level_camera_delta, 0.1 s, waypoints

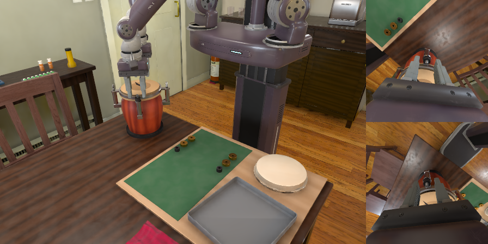R -186 386 1063, -1 100 0, 100 1 3, 38. L -175 385 855, 1 100 1, -100 1 -3, 38. Base. Camera 597, -1 51 86, 100 3 0

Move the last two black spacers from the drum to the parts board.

R499512500500500500500 L500512500500500500500 B500500500
